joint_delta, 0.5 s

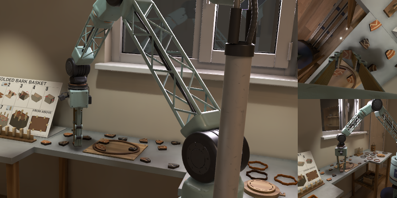R joints 34 41 96 0 42 -69, 711 -454 51, 0 -1 -100, 58 -81 1, 37. Torso joints 17. Base. Camera -63 946 586, 29 -93 -21, -95 -31 5

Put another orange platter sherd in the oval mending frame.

R556486513502507069496 B500500500
